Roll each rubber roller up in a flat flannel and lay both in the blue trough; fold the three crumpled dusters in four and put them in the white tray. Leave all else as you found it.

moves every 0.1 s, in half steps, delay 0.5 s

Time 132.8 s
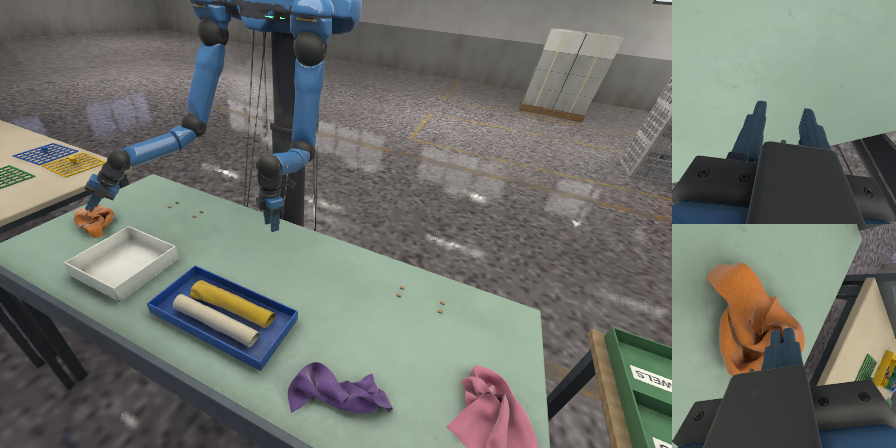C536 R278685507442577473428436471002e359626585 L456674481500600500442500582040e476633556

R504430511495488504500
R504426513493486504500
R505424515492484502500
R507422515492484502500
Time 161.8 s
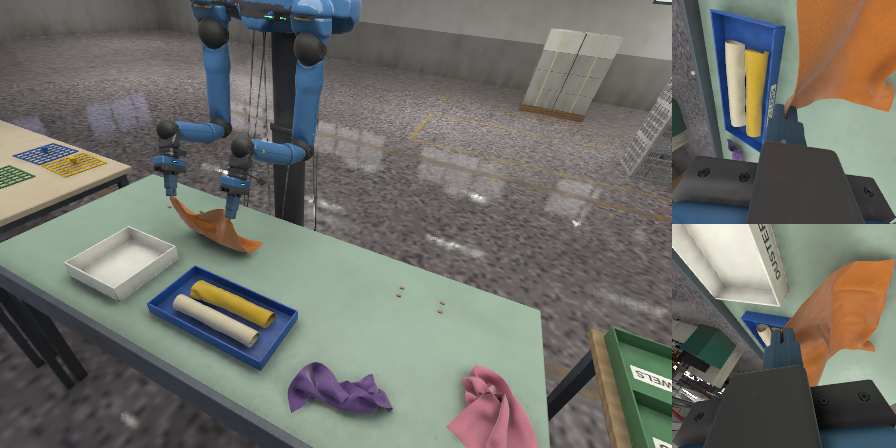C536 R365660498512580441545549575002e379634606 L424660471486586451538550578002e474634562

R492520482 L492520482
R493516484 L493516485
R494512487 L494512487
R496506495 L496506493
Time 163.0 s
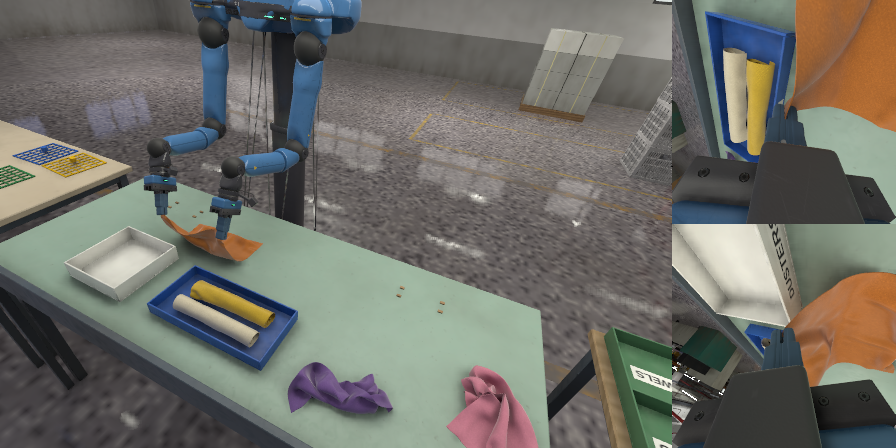C536 R359673486512580441545549575002e376632597 L418673459486586451538550577002e469632554

hold
R497490497 L501490496499500496500
R496480493 L499482490498498492500
R493478492 L496478489497498490500
R493480492 L496478489495498491500
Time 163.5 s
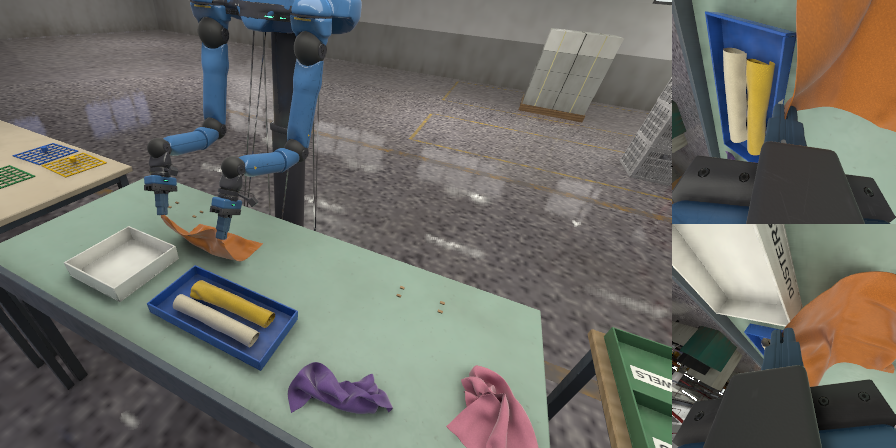C536 R359673486512580441545549575002e376632597 L418673459486586451538550577002e469632554

R492478490 L496478489495498491500
R493478492 L496478489495498491500
R493478492 L497478490497496490500
R495480491 L499480490497496490500
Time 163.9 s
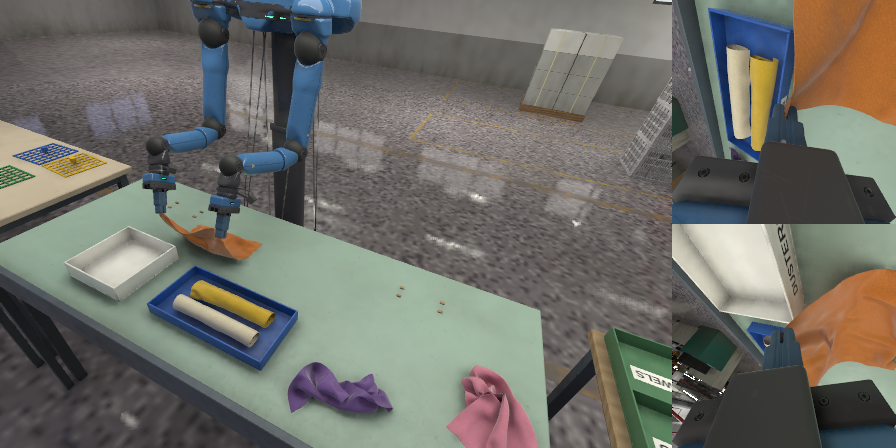C536 R358670485512580441545549575002e376632596 L418671457490586450539550577002e468632553

L500488494
R499496498 L499496498
hold
hold
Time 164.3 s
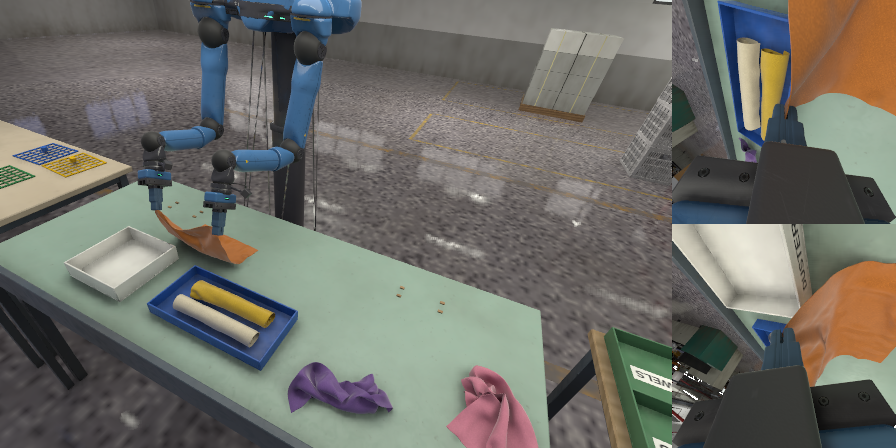C536 R357666483512580441545549575002e375631593 L417666455497585447541550576002e466631550

hold
hold
R503510503498498501500 L503512501498500501500
R506522506497496503500 L504522501
R509530508497496505500 L506528500497500503500
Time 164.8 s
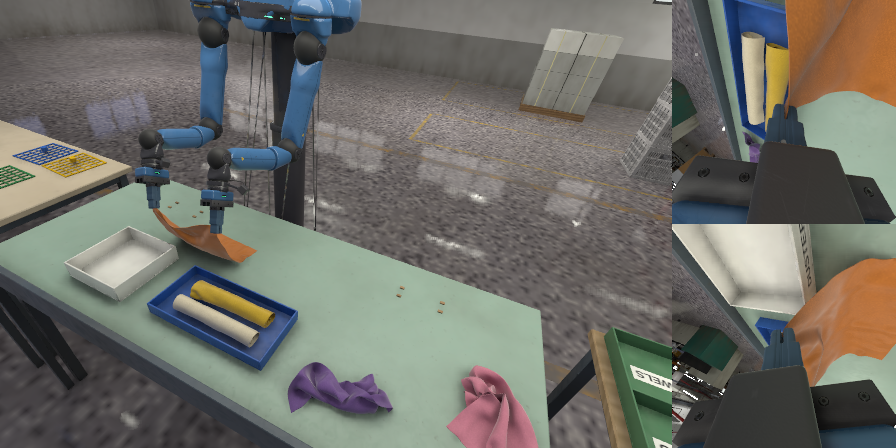C536 R356664482512580441545549575002e374631591 L417664453500584446542549576002e464630548

R511530507496494508500 L508530499497498503500
R513530508496492508500 L509530501497498503500
R512528511496492508500 L509528503497498503500
R513526515495490510500 L511526507496496506500
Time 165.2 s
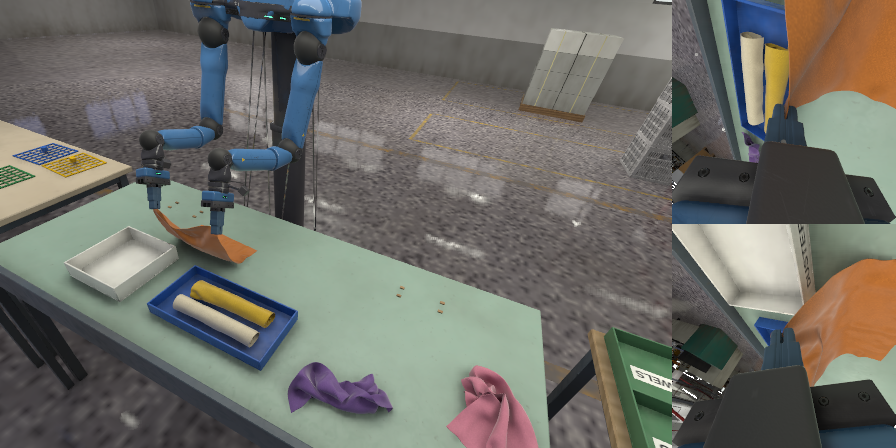C536 R357665482512579440544550575002e374631592 L417666454500584445542550576002e464631549

R514522518494488513500 L512522511497494509500
R518520524495486516500 L513520515497490511500
R519518527495482518500 L514518518496488514500
R520518529494480519500 L516518524496488514500
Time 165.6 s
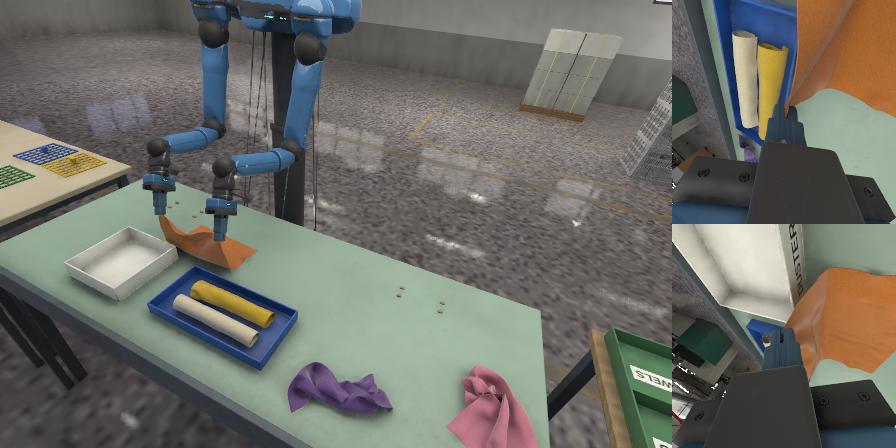C536 R359671484511578439538553575002e376632596 L418671454499583444540552576002e466631551

R520518529494480519500 L519516525497490516500
R521518531494482521500 L519518525495490516500
R521516531495484518500 L517518526496490514500
R518516530496486514500 L517518526497492511500
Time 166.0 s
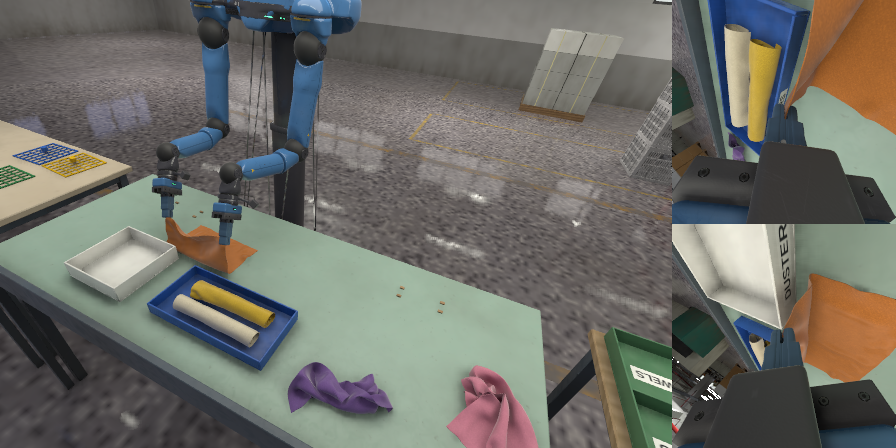C536 R363677488509577437523560576002e378633602 L421677456497581441531557576002e469633555

R516518529497488511500 L516518524496496508500
R514520525498492507500 L513518521495498504500
R514520523497494503500 L511520522495500504500
R512520523497494503500 L512522523494500502500
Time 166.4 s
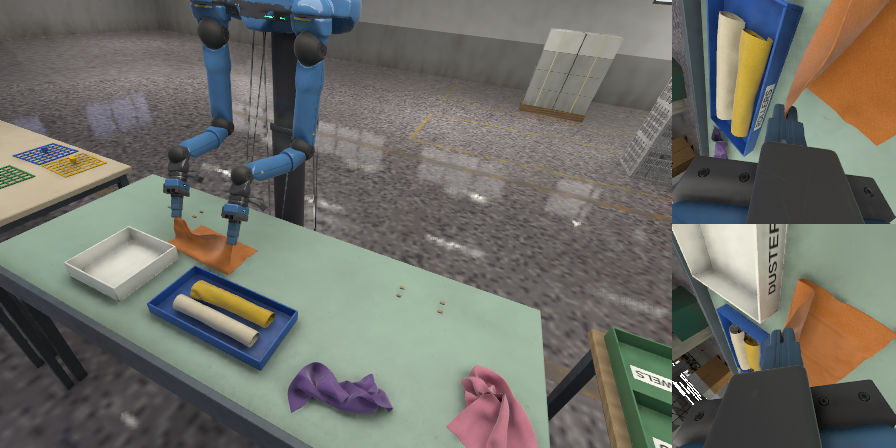C536 R367681495507575434503566575002e381634610 L425682462492578438517562576002e475634563

R511520522496494501500 L513520521494500502500
R511522522497494499500 L511518522494500502500
R511520522497494499500 L511520522494500500500
R511520520497496499500 L511520520
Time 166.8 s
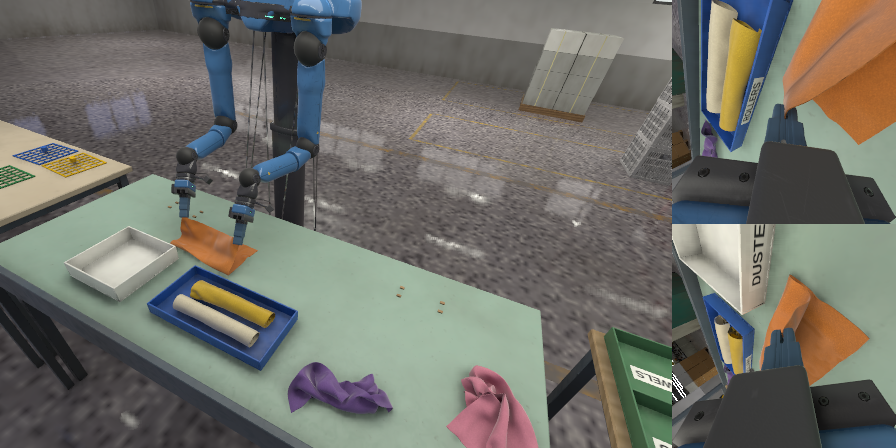C536 R370685501507574433492567574002e382634617 L429686467490576436512565575002e480634569

R510520518497496499500 L513520519496500501500
R509518516497496497500 L510520518496500501500
R507518516 L509520516
R507520515 L506518513498500501500
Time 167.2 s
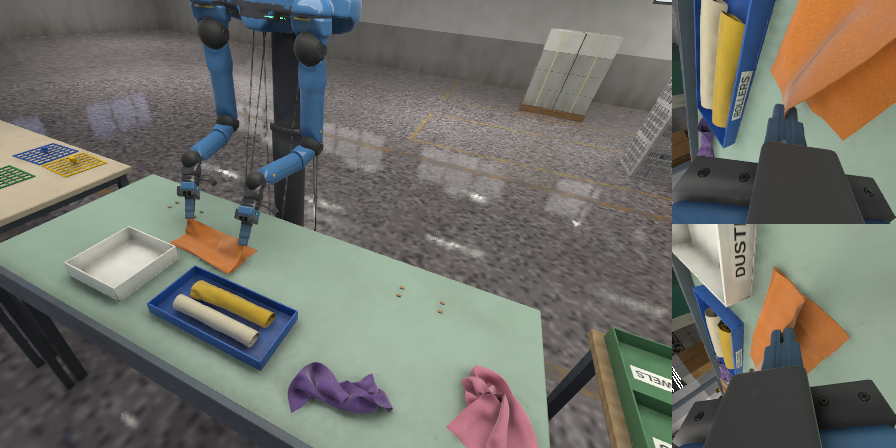C536 R373690506509573432489569572002e383634623 L431690472489573433511568572002e483634575

R508520512498500501500 L506518513
R508518512 L506520513497500499500
R506518513 L508520512
R506518511497500499500 L506518511498500501500
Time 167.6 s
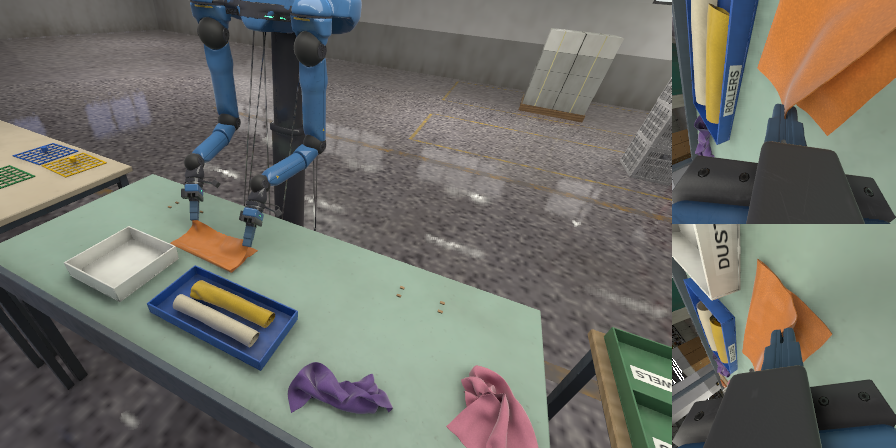C536 R375694509512571431488570570002e384634626 L433694476489571431511570570002e486634579

R505516509 L505516509
R505514509 L504512507
R504510505 L504510507
R503506503
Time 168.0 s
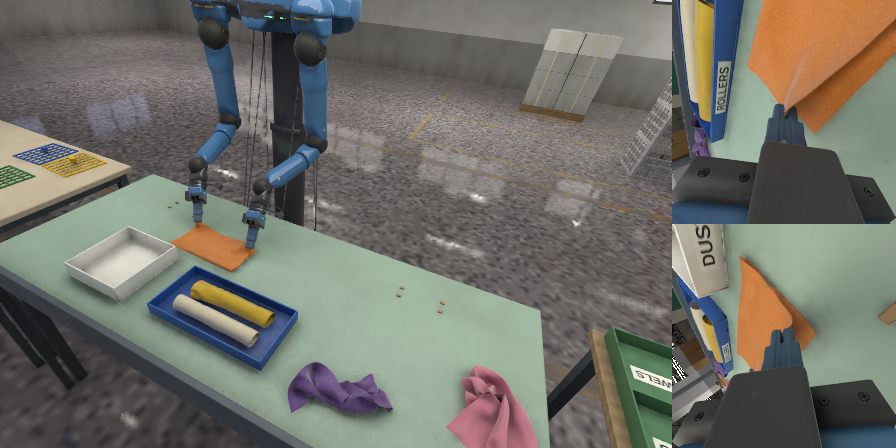C536 R377699513512570430488571569002e384633628 L435699479489570430511571569002e488633580

hold
hold
hold
L500500500
